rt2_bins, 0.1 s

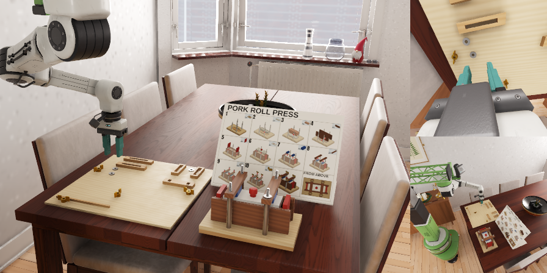R 688 298 100, 0 0 -100, 28 -96 0, 38. Base. Camera -343 -820 694, 77 54 -33, 58 -82 2

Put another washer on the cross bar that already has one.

0 129 130 121 128 128 128 151 128 128 128
